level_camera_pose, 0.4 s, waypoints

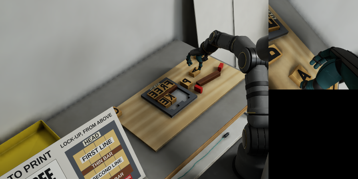R 196 1018 1267, -1 100 0, -71 0 71, 42, tips 12 12 105, 18 66 105, 3 67 105. Base. Camera 1082, -6 67 74, 100 9 0
R549754567499600500429500571042t500500500i500500500m500500500 B500500500

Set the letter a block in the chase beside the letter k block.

R549756567500600500430500571042
